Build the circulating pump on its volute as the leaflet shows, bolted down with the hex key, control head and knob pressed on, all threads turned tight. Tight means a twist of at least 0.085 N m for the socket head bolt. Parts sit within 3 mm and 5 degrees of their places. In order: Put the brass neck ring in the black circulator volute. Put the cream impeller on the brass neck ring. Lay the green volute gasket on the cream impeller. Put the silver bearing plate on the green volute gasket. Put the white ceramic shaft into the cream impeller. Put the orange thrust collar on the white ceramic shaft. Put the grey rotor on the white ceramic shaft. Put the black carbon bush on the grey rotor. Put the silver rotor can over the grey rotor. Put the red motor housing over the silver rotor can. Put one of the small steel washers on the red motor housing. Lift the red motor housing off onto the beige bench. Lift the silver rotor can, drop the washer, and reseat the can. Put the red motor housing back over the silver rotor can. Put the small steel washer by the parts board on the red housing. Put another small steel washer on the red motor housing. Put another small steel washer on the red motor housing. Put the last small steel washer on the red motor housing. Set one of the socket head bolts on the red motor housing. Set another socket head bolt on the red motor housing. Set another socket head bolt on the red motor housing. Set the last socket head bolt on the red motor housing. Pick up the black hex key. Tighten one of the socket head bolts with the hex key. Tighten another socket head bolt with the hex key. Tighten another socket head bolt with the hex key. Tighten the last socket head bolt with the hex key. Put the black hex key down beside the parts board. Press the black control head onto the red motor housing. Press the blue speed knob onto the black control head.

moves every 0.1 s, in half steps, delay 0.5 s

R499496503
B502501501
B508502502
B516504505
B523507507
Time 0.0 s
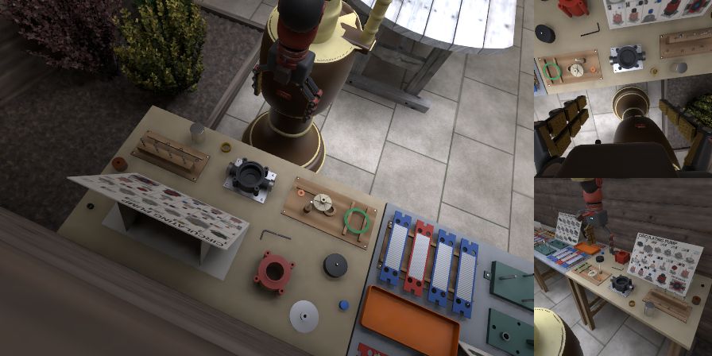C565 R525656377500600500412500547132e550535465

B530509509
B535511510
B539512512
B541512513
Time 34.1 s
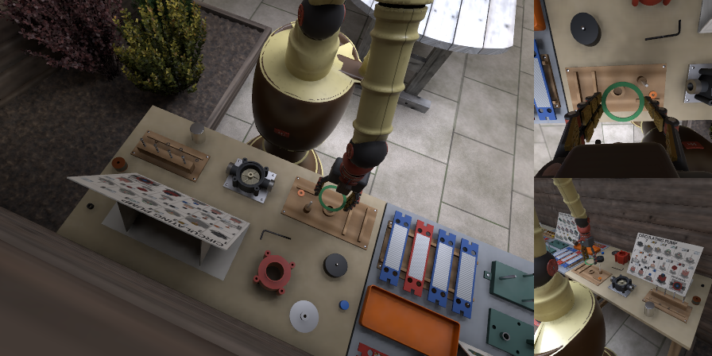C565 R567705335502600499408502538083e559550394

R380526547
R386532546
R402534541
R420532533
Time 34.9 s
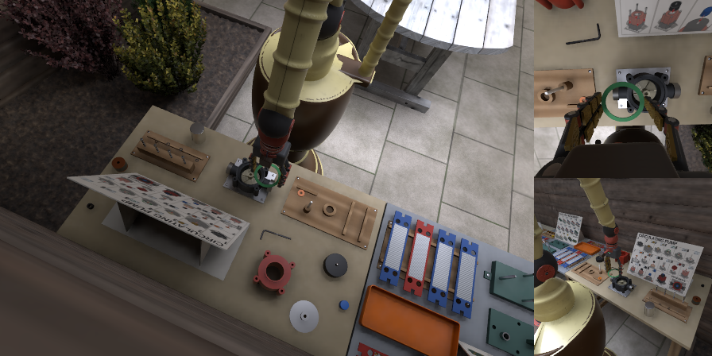C565 R518711354502600499408502538083e535549401

R499498503
hold
hold
hold
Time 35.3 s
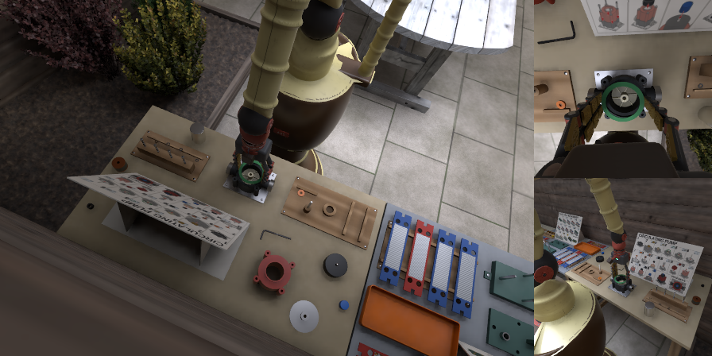C565 R508716358501600500408501538083e528552399

hold
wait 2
R498502501
R498504501
R498506501
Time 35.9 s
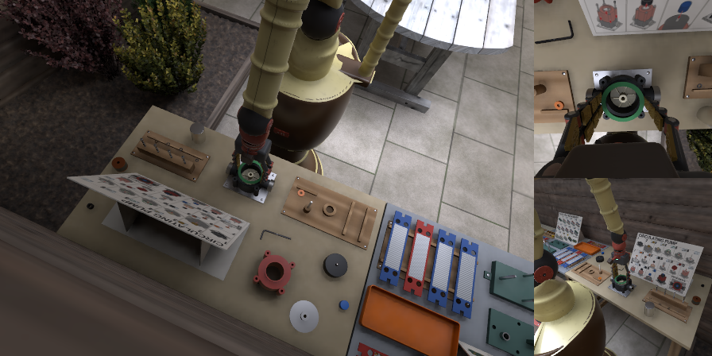C565 R508716358501600500408501538083e528552399

R498506501
R498506501
hold
R499496503
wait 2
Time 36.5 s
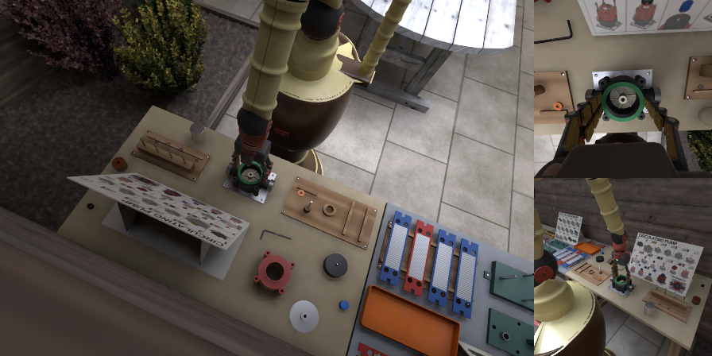C565 R507717358501600500408501538083e527553398

R501498502
R501498502
hold
R499498503500500500510
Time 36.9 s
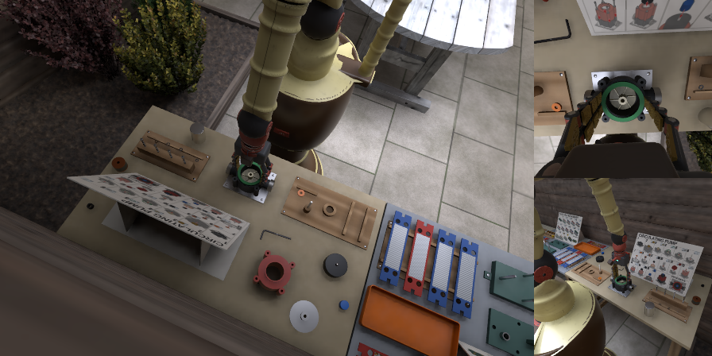C565 R507718357500600500408500538083e527553398

hold
hold
hold
hold
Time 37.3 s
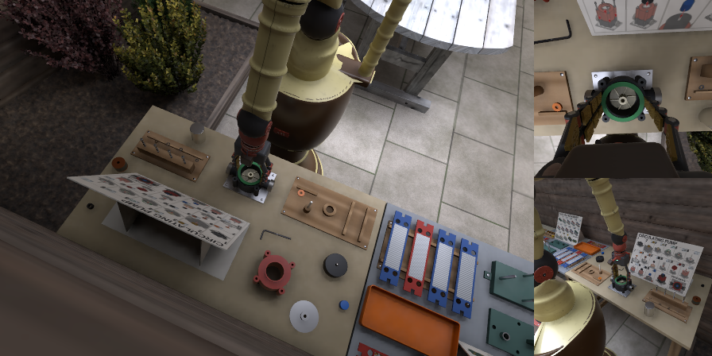C565 R507718357501600500408501538083e527553398

hold
hold
hold
hold
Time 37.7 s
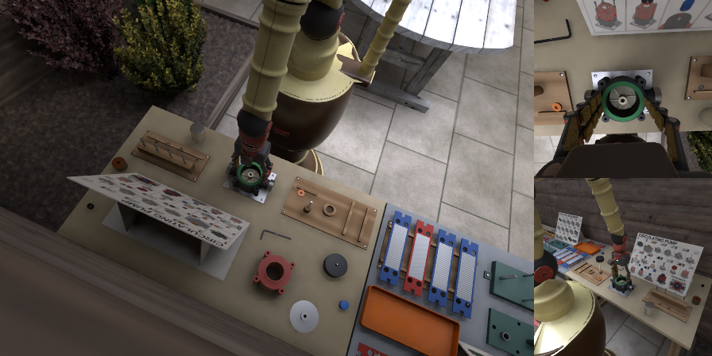C565 R507718358500600500408500538087e527553398

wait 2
R502484499
R504470491
R514460463
R526458434500500500460
R537460408500500500460
R543464393500500500460
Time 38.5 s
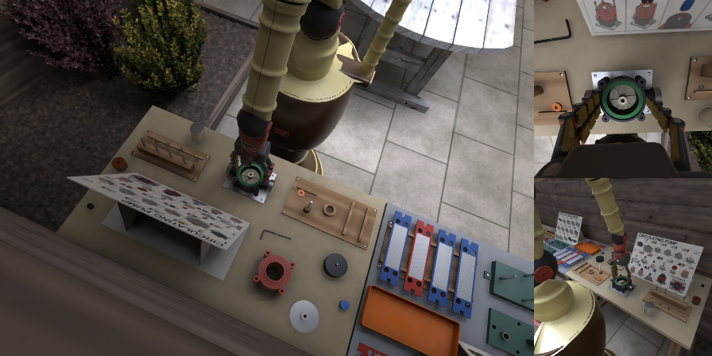C565 R507718358501600500408501538093e527553398

R548468389
R547472387
R547476387497500499460
R545480388497500499463
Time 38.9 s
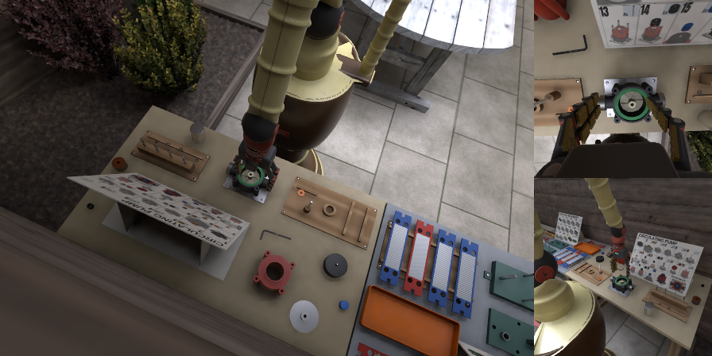C565 R511710348500600500408500538093e531551398

R547484387
R547488387
R547494387
R546496385
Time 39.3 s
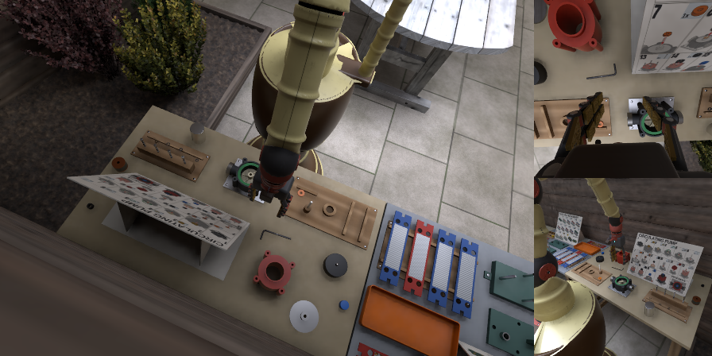C565 R521704324499600501408499538075e536553390

R544502386
R544508386
R546518390
R544528391
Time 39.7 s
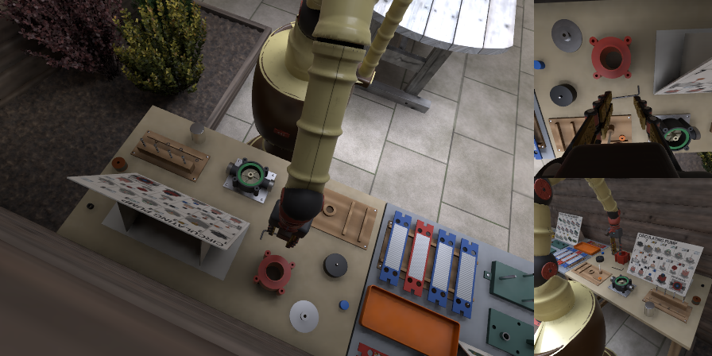C565 R531702300499600501408499538042e541559377

R540544400
R535558412
R526566439
R514562463
